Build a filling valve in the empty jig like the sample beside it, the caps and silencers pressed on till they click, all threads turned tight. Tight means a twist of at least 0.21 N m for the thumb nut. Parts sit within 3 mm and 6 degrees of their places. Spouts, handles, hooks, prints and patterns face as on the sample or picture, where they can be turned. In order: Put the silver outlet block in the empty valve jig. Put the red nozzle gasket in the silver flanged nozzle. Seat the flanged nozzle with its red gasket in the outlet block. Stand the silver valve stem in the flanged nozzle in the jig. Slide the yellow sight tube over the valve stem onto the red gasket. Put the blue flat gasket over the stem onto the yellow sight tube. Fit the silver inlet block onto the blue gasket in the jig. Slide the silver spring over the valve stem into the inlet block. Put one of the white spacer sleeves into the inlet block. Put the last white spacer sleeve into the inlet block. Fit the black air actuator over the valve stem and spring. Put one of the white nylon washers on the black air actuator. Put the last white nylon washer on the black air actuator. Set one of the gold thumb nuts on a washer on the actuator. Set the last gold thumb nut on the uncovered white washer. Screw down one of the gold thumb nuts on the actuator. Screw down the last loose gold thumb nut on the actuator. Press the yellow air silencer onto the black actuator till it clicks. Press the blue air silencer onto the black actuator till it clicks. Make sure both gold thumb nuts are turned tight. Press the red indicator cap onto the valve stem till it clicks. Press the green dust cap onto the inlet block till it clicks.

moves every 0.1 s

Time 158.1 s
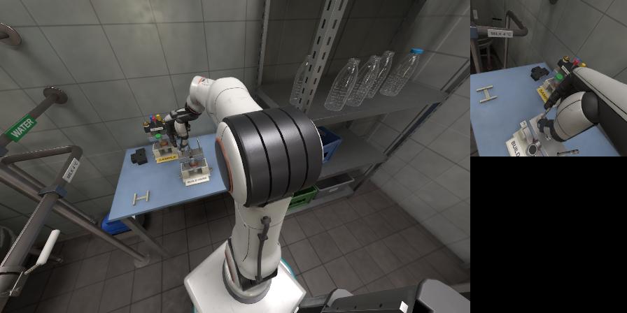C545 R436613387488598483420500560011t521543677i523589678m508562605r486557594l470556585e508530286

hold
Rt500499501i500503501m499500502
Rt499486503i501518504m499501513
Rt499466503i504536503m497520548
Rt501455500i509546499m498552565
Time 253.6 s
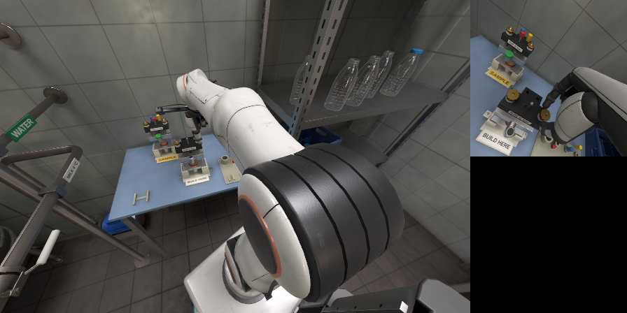C545 R457606393500600500470500595015t513540677i531590679m509563595r486559584l469558576e515531270

Rt489509500i510491500m500500502r500499502
Rt498510500i502491499m500500502
Rt506511499i496490498r500500502l500500501
Rt509511499i494489497m500500501
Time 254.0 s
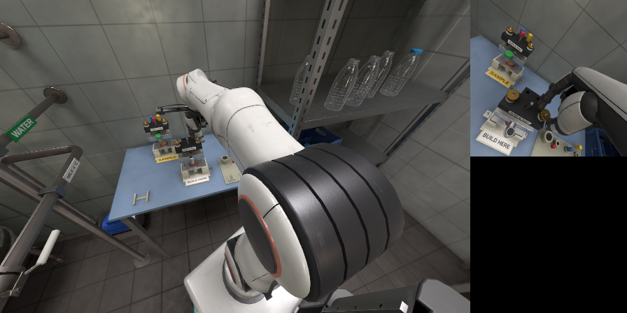C545 R457606393500600500470500595000t503551677i539579678m509563597r486558587l469558578e515531270

Rt510506500i495493498m500500501r500500501
Rt510506499i495493497l501500501
Rt511506499i494494497m500500501r500500501
Rt512506498i494494497
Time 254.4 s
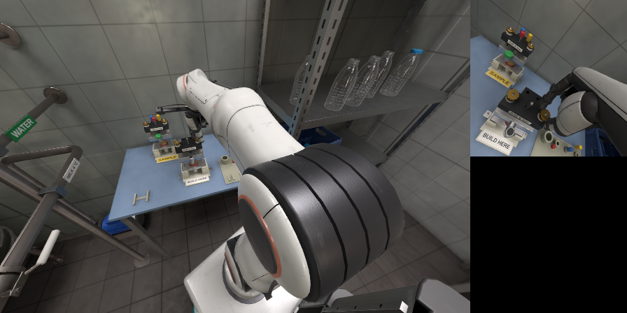C545 R457606393500600500470500595002t507549677i536581679m509563598r486558588l469558579e515531270

Rt512507498i493493497
Rt513508497i493492496
Rt512509497i493491496
Rt511510497i494490497
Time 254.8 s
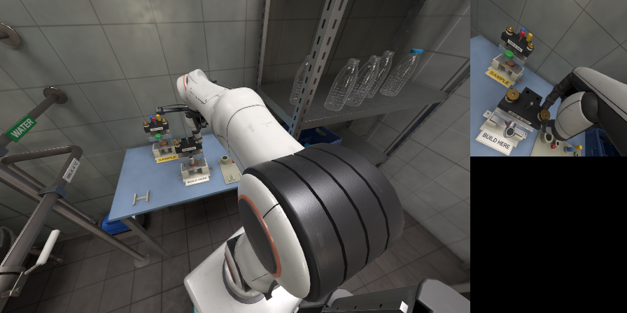C545 R457606393500600500470500595009t516544677i527586678m509563598r486558588l469558579e515531270

Rt509511497i497490497
Rt504499500i498501500m500500501
Rt502496499i500504499
Rt500496499i500505499
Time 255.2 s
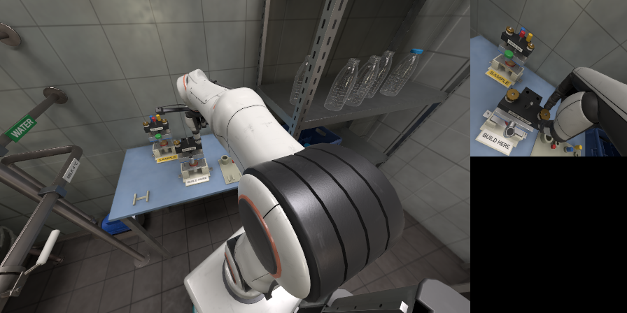C545 R457606393500600500470500595013t521541677i522588678m510563599r486558588l469558579e515531270

Rt495498500i505503500
Rt487502500i511499500
Rt483507500i515493500
Rt485509500i513491500
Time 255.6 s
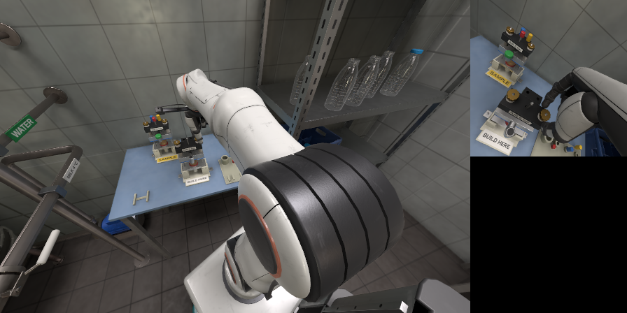C545 R457606393500600500470500595013t508542676i534588678m509563599r486558588l469558579e515531270

Rt495509500i506491500
Rt504510499i498491498
Rt509511499i494489497
Rt510507500
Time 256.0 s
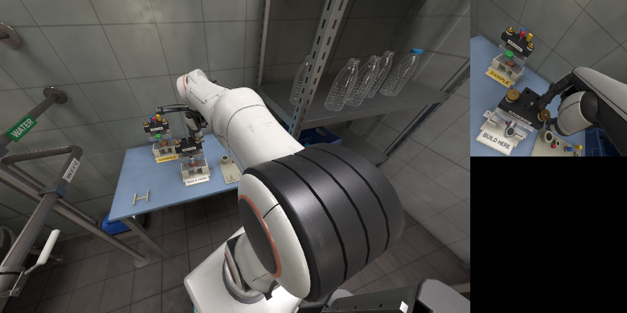C545 R457606393500600500470500595000t504551676i538579678m509563599r486558588l469558579e515531270

Rt510506500i496493498
Rt510506499i495494498
Rt511506498i494494497
Rt512506498i493494497
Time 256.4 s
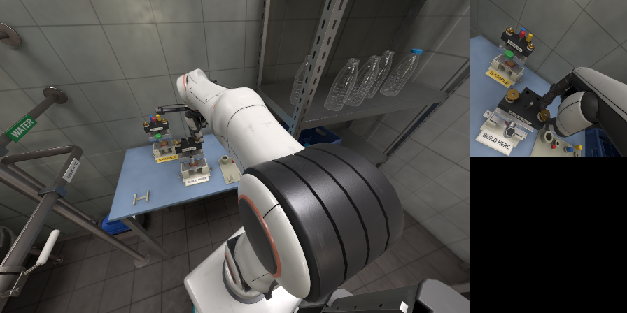C545 R457606393500600500470500595003t508548677i535581679m509563599r486558588l469558579e515531270

Rt513507498i493493497
Rt513508497i493492496
Rt512510497i494491497
Rt510511497i495490497
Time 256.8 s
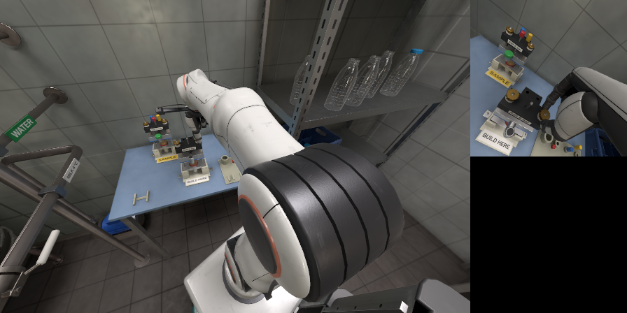C545 R457606393500600500470500595010t517544677i526586678m509563599r486558588l469558579e515531270

Rt504500500i496501500
Rt502498499i498503499
Rt502496499i500505499
Rt498497500i503503500
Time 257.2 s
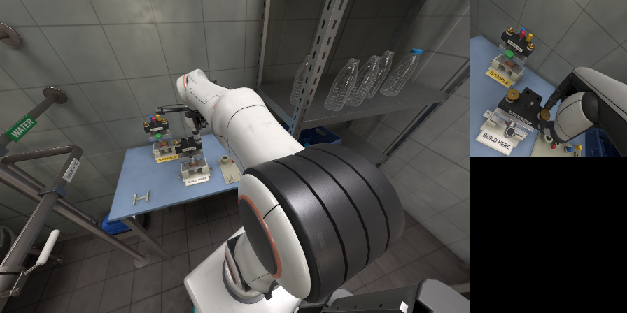C545 R457606393500600500470500595015t521541676i522589678m510563599r486558588l469558579e515531270

Rt491500500i509500500
Rt484505500i514495500
Rt484509500i515492500
Rt491509500i509492500
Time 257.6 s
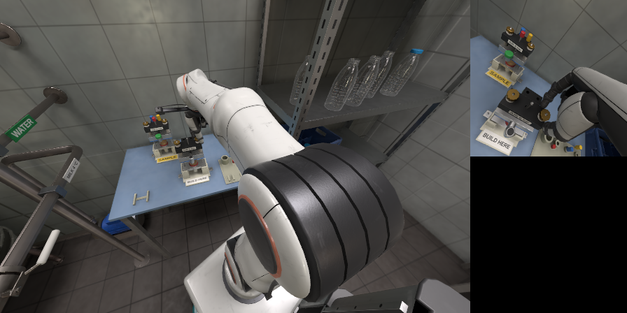C545 R457606393500600500470500595010t505544677i538586678m509563599r486558588l469558579e515531270

Rt500510500i501491499
Rt507511499i495489498
Rt509510499i494489497
Rt510506500i495493498
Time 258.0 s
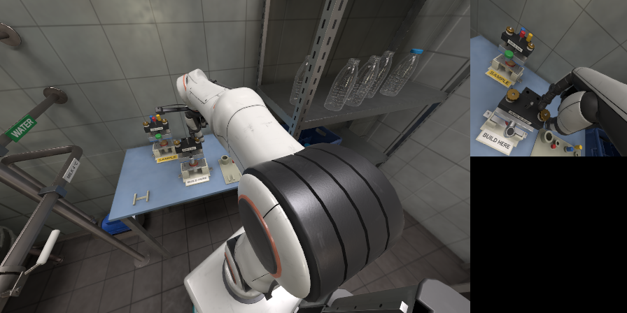C545 R457606393500600500470500595000t504551677i538579678m509563599r486558588l469558579e515531270

Rt510505499i495494497
Rt511505499i494494497
Rt511506498i493494497
Rt512507498i493493497
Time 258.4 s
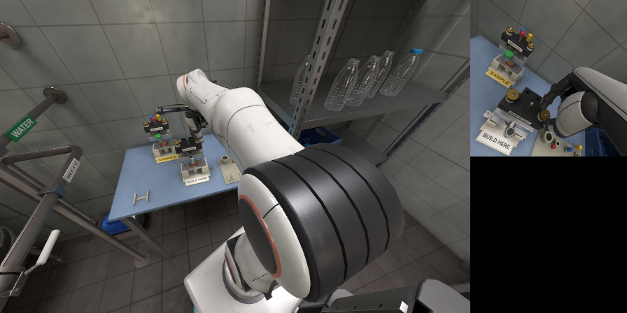C545 R457606393500600500470500595005t509547677i533583679m509563599r486558588l469558579e515531270

Rt512508497i493492496
Rt512509497i494491497
Rt511511497i495490497
Rt509512497i497490497
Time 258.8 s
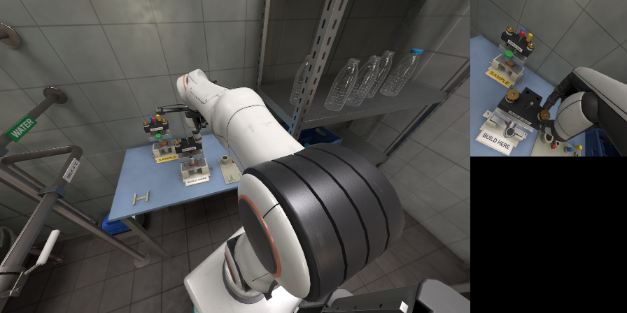C545 R457606393500600500470500595011t518543677i524586679m509563599r486558588l469558579e515531270

Rt504499499i498502499
Rt502496499i500505499
Rt500496500i501504500
Rt493499500i506502500
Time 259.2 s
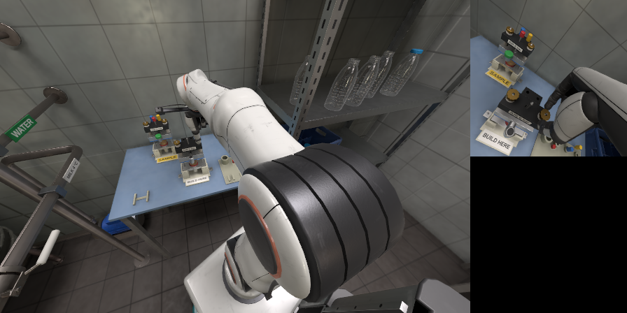C545 R457606393500600500470500595016t521540676i523590678m510563599r486558588l469558579e515531270

Rt486503500i512497500
Rt484508500i516493500
Rt488509500i512491500
Rt496509500i504492500
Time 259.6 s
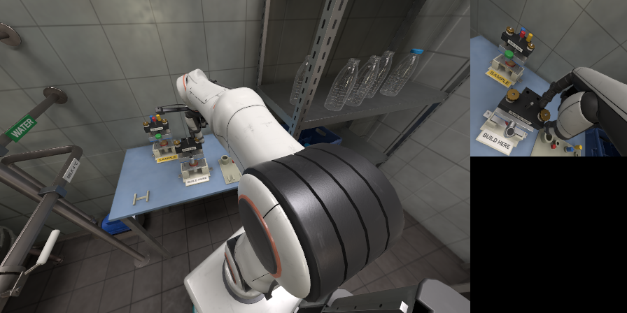C545 R457606393500600500470500595007t503546677i540584678m509563599r486558588l469558579e515531270

Rt504510499i496490498
Rt509511499i494489497
Rt510507500i495492498
Rt510506500i496493498
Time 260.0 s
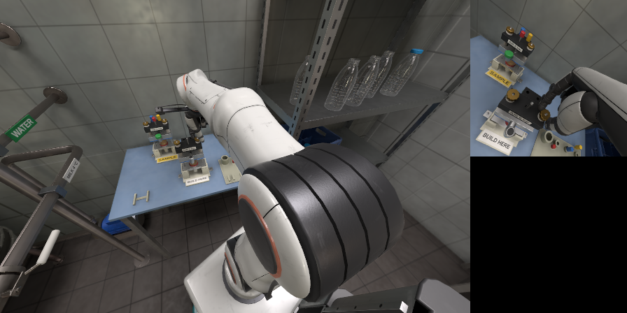C545 R457606393500600500470500595000t505551677i538579678m509563599r486558588l469558579e515531270

Rt510506499i495494497
Rt511506498i494494496
Rt512506497i493494496
Rt513507498i493493497
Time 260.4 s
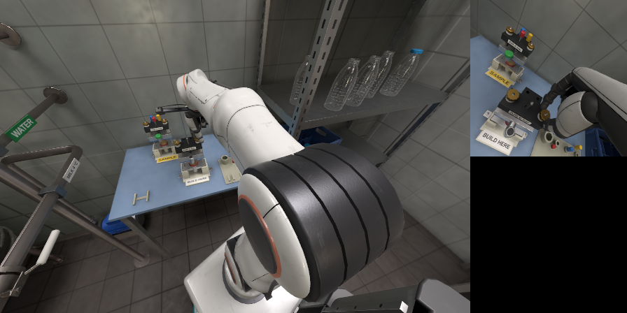C545 R457606393500600500470500595005t509547677i533583678m509563599r486558588l469558579e515531270

Rt513508497i493492497
Rt512510497i494491497
Rt511511497i496490497
Rt505500500i497501500
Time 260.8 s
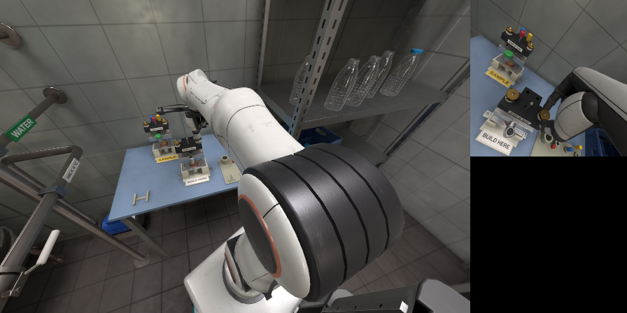C545 R457606393500600500470500595011t519543677i523586678m509563599r486558588l469558579e515531270

Rt503497500i499504500
Rt501496500i500504500
Rt497498499i504503499
Rt489501500i510499500
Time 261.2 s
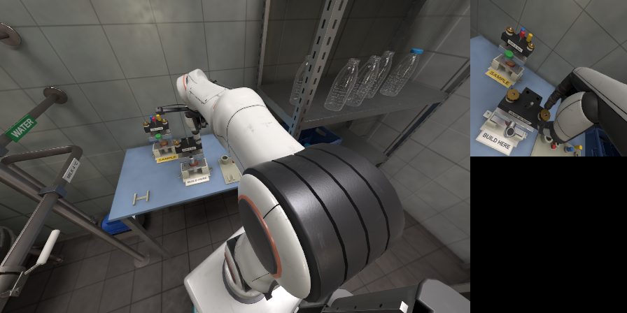C545 R457606393500600500470500595017t520539677i524590678m509563599r486558588l469558579e515531270

R501500500t483506500i515495500
Rt484509500i514492500
Rt492509499i507492499
Rt502510499i499491498
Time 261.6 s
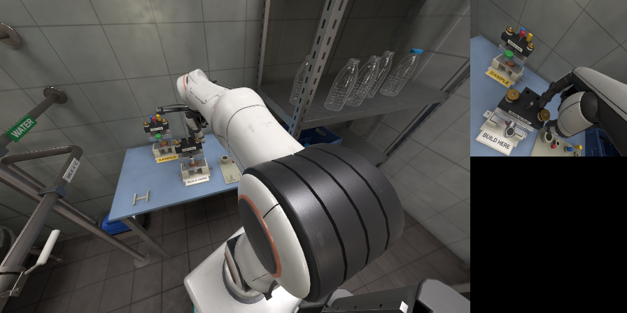C545 R457606393500600500470500595005t502548677i541583678m509563599r486558588l469558579e515531270

Rt508511499i494489498
Rt509510499i494489498
Rt510506500i496493498
Rt510505499i495493497
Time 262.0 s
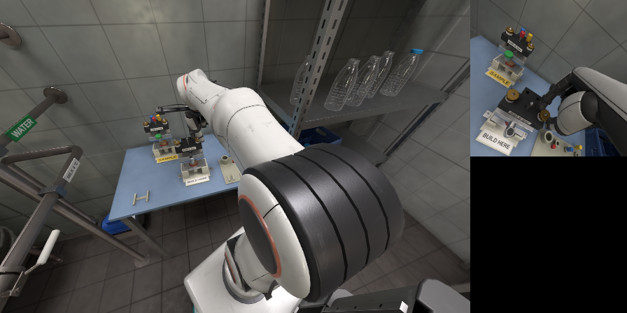C545 R457606393500600500470500595000t505551676i537579679m509563599r486558588l469558579e515531270

Rt511505499i494494497
Rt512506498i493494497
Rt513507498i493493497
Rt513508497i493492496
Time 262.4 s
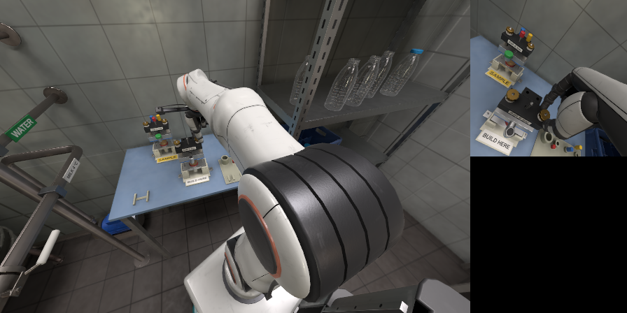C545 R457606393500600500470500595007t511546677i531584679m509563599r486558588l469558579e515531270

Rt513509497i494491496
Rt512511497i496490497
hold
Rt502498500i498502500
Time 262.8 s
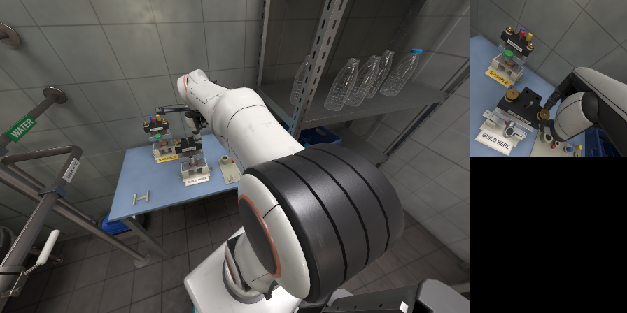C545 R457606393500600500470500595011t521543677i523587679m509563599r486558588l469558579e515531270

Rt500495500i499505500
Rt498496500i501504500
Rt492499500i508501500
Rt486504500i514496500
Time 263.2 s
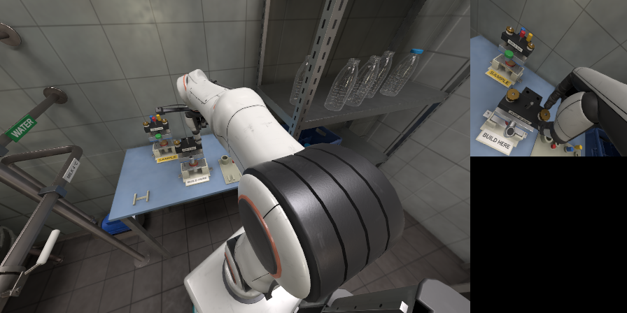C545 R457606393500600500470500595017t518539677i525591679m509563599r486558588l469558579e515531270

Rt484508500i516492500
Rt489509499i510492499
Rt498510499i502492498
Rt506511499i496490498
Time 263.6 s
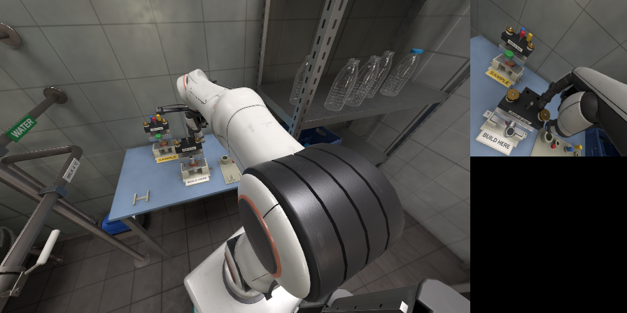C545 R457606393500600500470500595002t502549676i540581678m509563599r486558588l469558579e515531270

Rt509511499i494489497
Rt510506500i495492498
Ri495493498
Rt511506499i495493497
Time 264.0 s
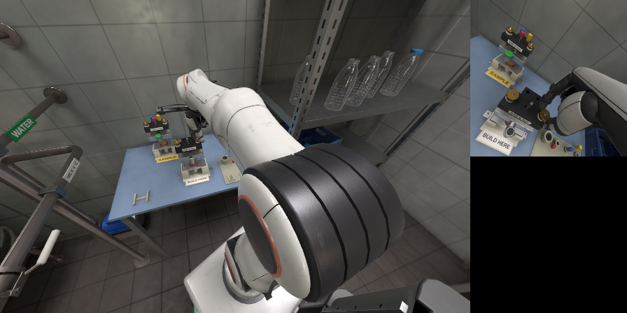C545 R457606393500600500470500595000t505550677i537580679m509563599r486558588l469558579e515531270

Rt512506498i494493497
Rt513506498i493493497
Rt513507497i492493496
Rt513509497i493491496
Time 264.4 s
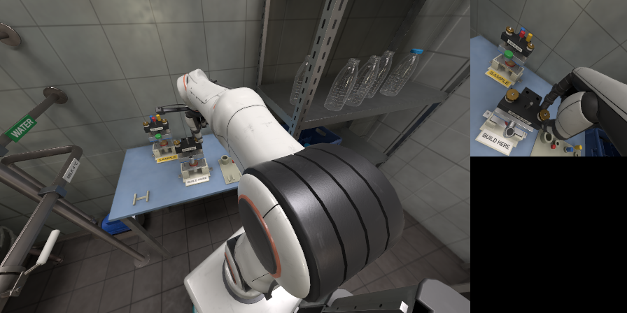C545 R457606393500600500470500595008t513545677i530585679m509563599r486558588l469558579e515531270

Rt511510497i494490496
Rt509511497
Rt503499500i497501500
Rt501496500i499504500
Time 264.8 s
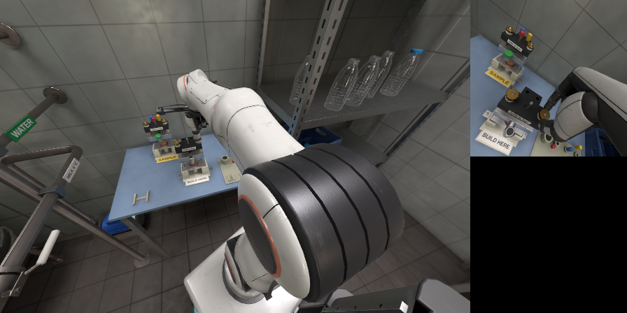C545 R457606393500600500470500595011t520543677i522587678m509563599r486558588l469558579e515531270

Ri500505500
Rt495498500i505503500
Rt488502500i512499500
Rt484507500i516494500
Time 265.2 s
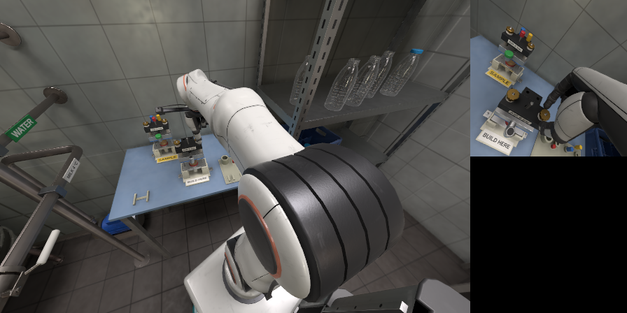C545 R457606393500600500470500595016t515540677i528591678m509563599r486558588l469558579e515531270

Rt486509500i514491500
Rt494509499i505491499
Rt503510499i498490498
Rt509511499i494489498
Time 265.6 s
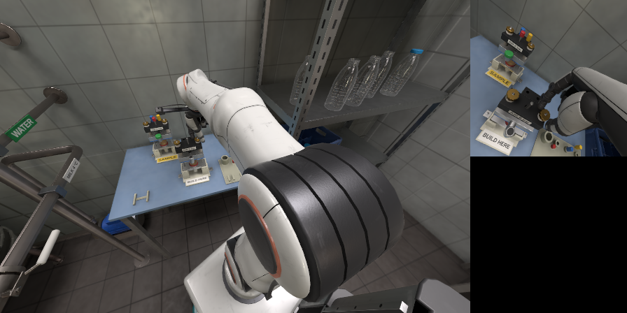C545 R457606393500600500470500595000t503551676i540580678m509563599r486558588l469558579e515531270

Rt510507500i494492498
hold
Rt510506499i495493497
Rt511506498i495493497
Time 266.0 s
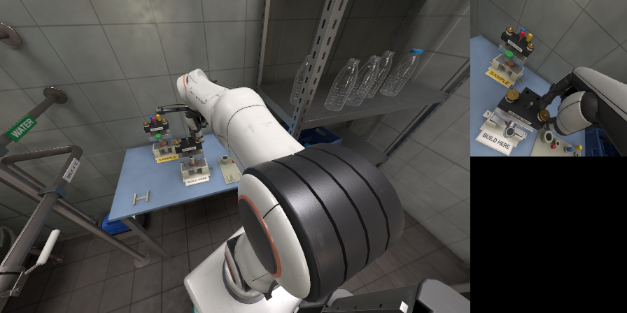C545 R457606393500600500470500595002t506549677i536581679m509563599r486558588l469558579e515531270

Rt512506498i493493497
Rt512507497i492493496
Rt512508497i492492496
R500500499t512510497i494491496
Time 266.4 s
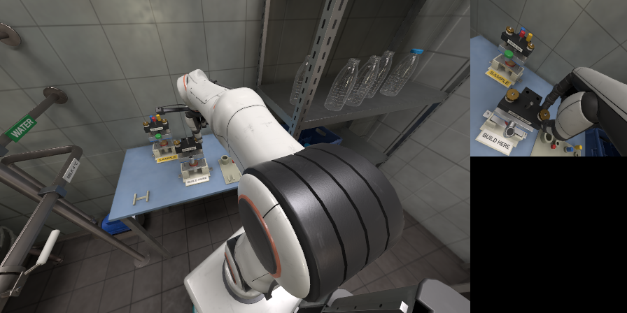C545 R457606393500600500470500595009t514544677i527585678m509563599r486558588l469558579e515531270

Rt510511497i496490497
Rt504500500i497501500
Rt503497500i499503500
Rt502496500i500504500
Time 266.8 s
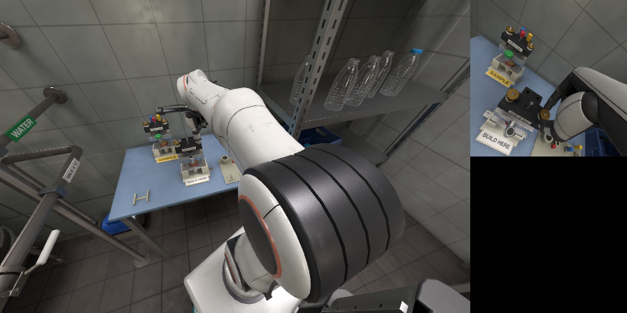C545 R457606393500600500470500595013t520542677i522588679m510563599r486558588l469558579e515531270

Rt498497500i503503500
Rt490500500i509500500
Rt484505500i514496500
Rt484509500i515492500
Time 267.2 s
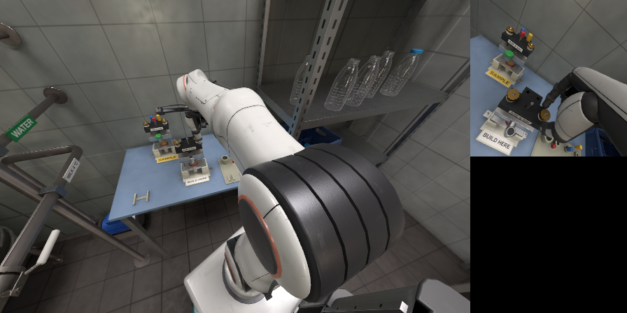C545 R457606393500600500470500595014t511541677i532589679m509563599r486558588l469558579e515531270

Rt491509499i509492499
Rt500509499i501491498
Rt507510499i495489498
Rt509511499i494489498
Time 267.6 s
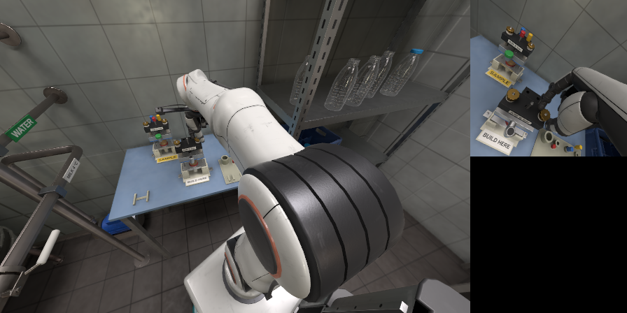C545 R457606393500600500470500595000t504551676i539579678m509563599r486558588l469558579e515531270

Rt510506500i495493498
Ri495494497
Rt511506499i494494497
Rt511506498i493494497
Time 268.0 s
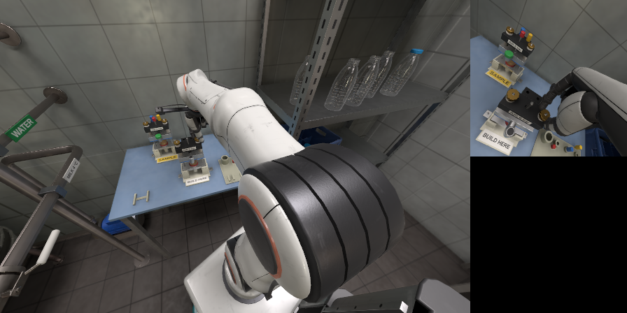C545 R457606393500600500470500595002t507549677i536581679m509563599r486558588l469558579e515531270

Rt512507497i493493496
Rt512508497i493492496
Rt512509497i494491497
Rt511510497i495490497
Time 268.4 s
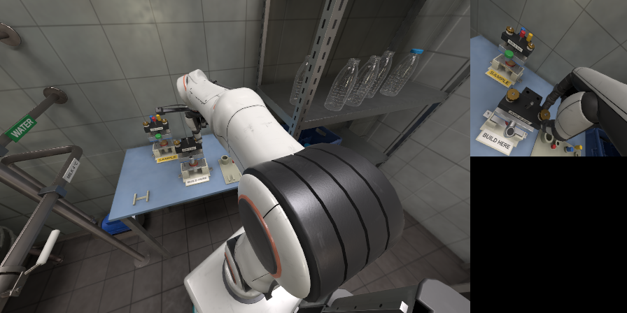C545 R457606393500600500470500595010t516544677i526586678m509563599r486558588l469558579e515531270

Rt509511497
Rt503499500i498502500
Rt501496500i499505500
Rt500496500i501504500
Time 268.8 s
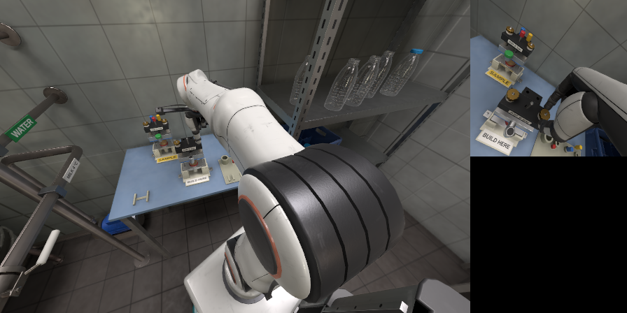C545 R457606393500600500470500595014t521541677i522589679m509563599r486558588l469558579e515531270

Rt494498500i506502500
Rt487503500i513497500
Rt483508500i515493500
Rt487510499i511491499
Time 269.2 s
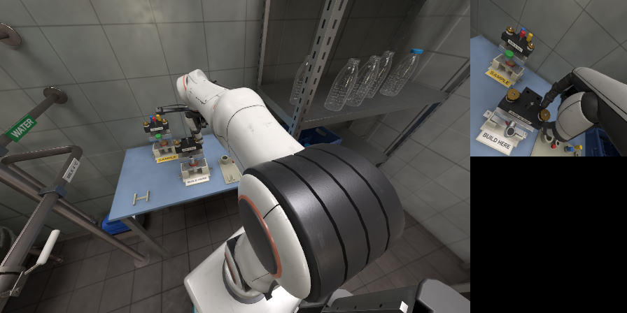C545 R457606393500600500470500595012t507542677i536587679m509563599r486558588l469558579e515531270

Rt496509499i504492499
Rt505510499i497490498
Rt509510499i494489497
Rt510506500i495492498
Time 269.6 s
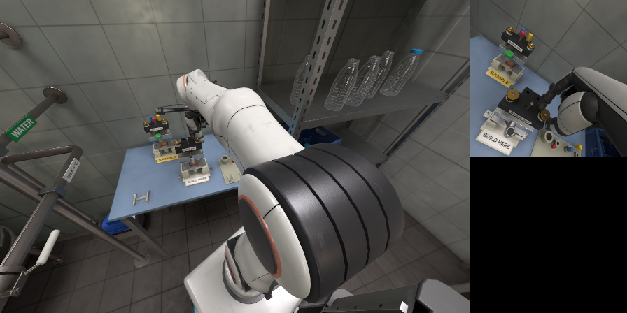C545 R457606393500600500470500595000t504551676i538579678m509563599r486558588l469558579e515531270

Ri496493498
Rt510505499i495494497
Rt511506499i494494497
Rt512506498i493494497
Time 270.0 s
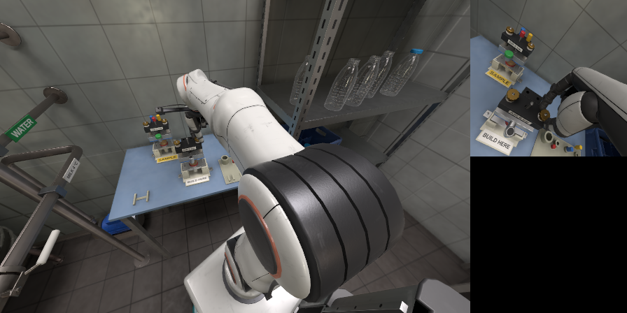C545 R457606393500600500470500595003t508548677i535582678m509563599r486558588l469558579e515531270

Rt513507498i493493497
Rt513508497i493492496
Rt512510497i494491497
Ri496490497
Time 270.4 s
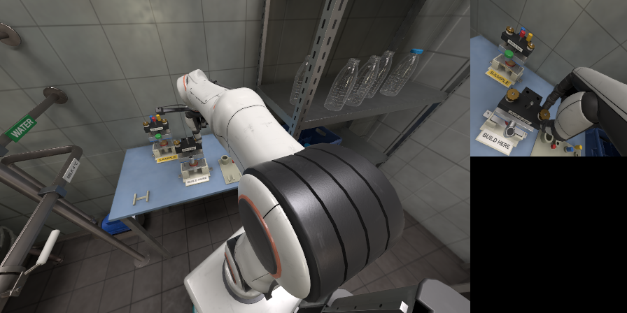C545 R457606393500600500470500595010t517544677i525586678m509563599r486558588l469558579e515531270

Rt505499500i497501500
Rt503497499i499503499
Rt502496499i500504499
R500500500t496497500i503503500
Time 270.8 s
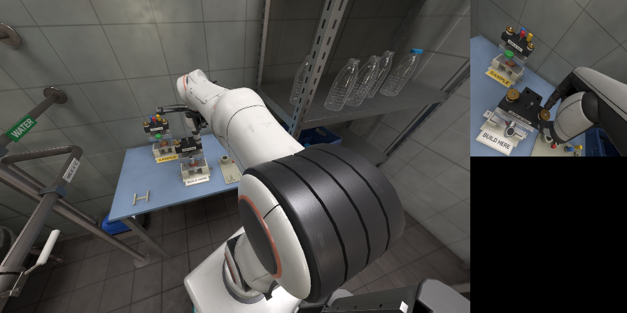C545 R457606393500600500470500595015t521541676i523590678m509563599r486558588l469558579e515531270

Rt489501500i510500500
Rt483506500i515495500
Rt485509500i515491500
Rt492509500i507491500
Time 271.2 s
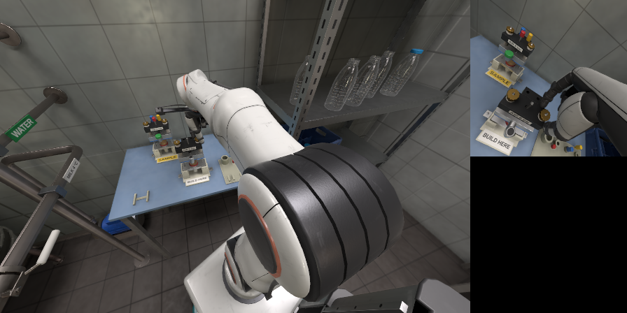C545 R457606393500600500470500595009t504544677i539586678m509563599r486558588l469558579e515531270

Rt502510500i499490499
Rt508511499i494489497
Rt509510499i494490497
Rt509506499i495493498
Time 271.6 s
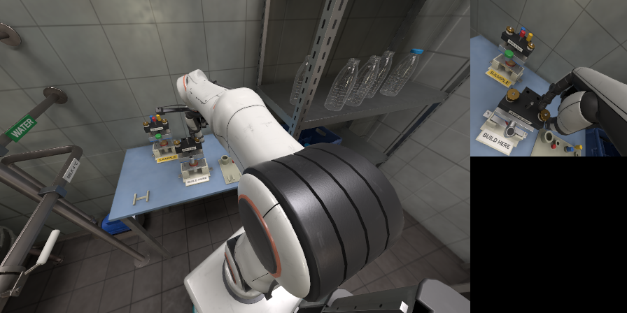C545 R457606393500600500470500595000t504552677i538579678m509563599r486558588l469558579e515531270

Rt510505499i495494497
Rt511505499i494494497
Rt512506498i494494497
Rt513507498i493493497
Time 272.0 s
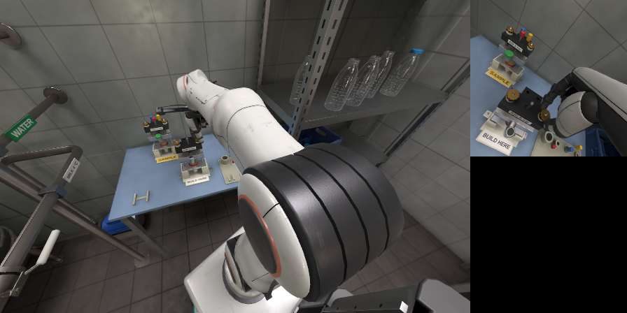C545 R457606393500600500470500595005t509547677i533583679m509563599r486558588l469558579e515531270

Rt513508497i493492496
Rt513510497i494491496
Rt511511497i495490497
Rt509512497
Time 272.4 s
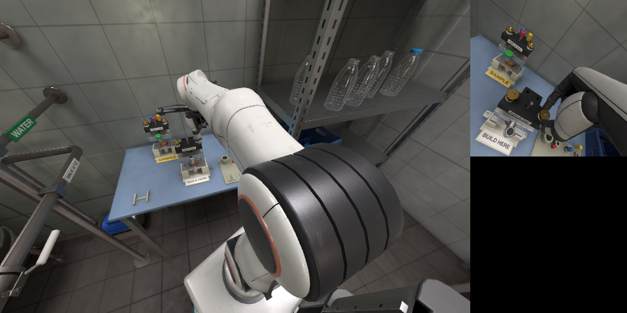C545 R457606393500600500470500595011t518543677i524586678m509563599r486558588l469558579e515531270

Rt503498500i498502500
Rt502496499i500505499
Rt499496499i502504499
Rt492499500i508501500
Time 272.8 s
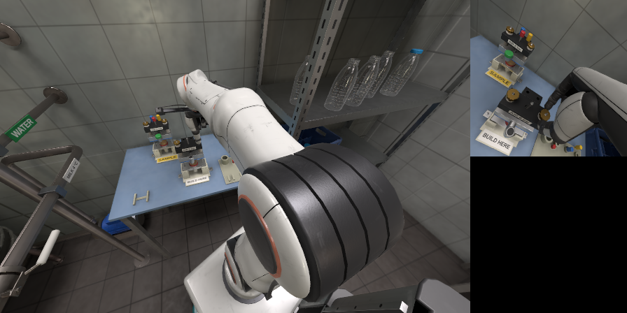C545 R457606393500600500470500595016t521540676i523590678m510563599r486558588l469558579e515531270

Rt485504500i514497500
Rt483509500i515492500
Rt489510500i510492500
Rt498509500i502491500
